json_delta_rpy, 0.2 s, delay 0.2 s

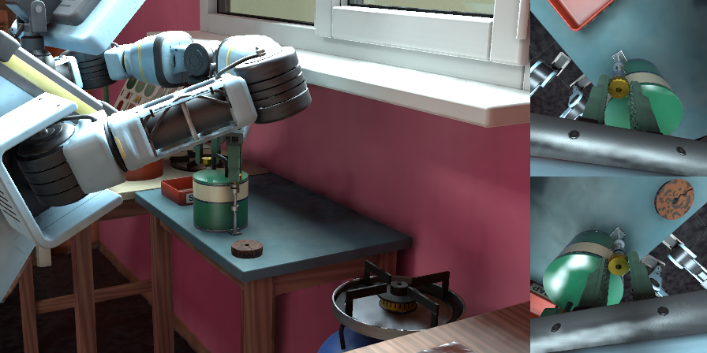R 502 -125 865, 1 0 -100, -69 -73 -1, 23. L 529 12 865, 0 0 -100, 58 -82 0, 24. Base. Camera -342 -1289 1255, 60 76 -26, 79 -62 1

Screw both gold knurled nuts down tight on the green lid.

{"right": {"position": {"x": -0.1, "y": -0.1, "z": 0.8}, "rotation": {"roll": 0.6, "pitch": 0.0, "yaw": -22.2}, "grip": 0.35}, "left": {"position": {"x": -0.2, "y": 0.3, "z": -0.1}, "rotation": {"roll": 0.0, "pitch": 0.0, "yaw": -22.2}, "grip": 0.31}}
